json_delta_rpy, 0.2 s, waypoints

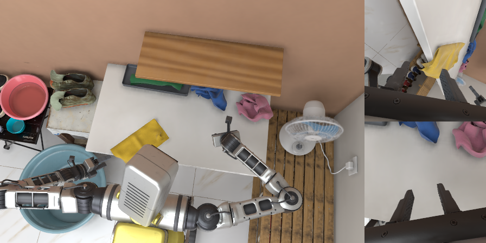R 427 -249 922, 43 13 -90, 34 -94 3, 46. L 249 279 796, 56 -58 -59, 42 -42 81, 60. Base. Camera -19 -168 2320, 32 7 -94, 16 -99 -2

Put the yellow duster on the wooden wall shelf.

{"right": {"position": {"x": 0.3, "y": 0.2, "z": 0.1}}, "left": {"position": {"x": -0.8, "y": -0.7, "z": -0.3}, "rotation": {"roll": -0.9, "pitch": -1.2, "yaw": 0.5}, "grip": 0.57}}
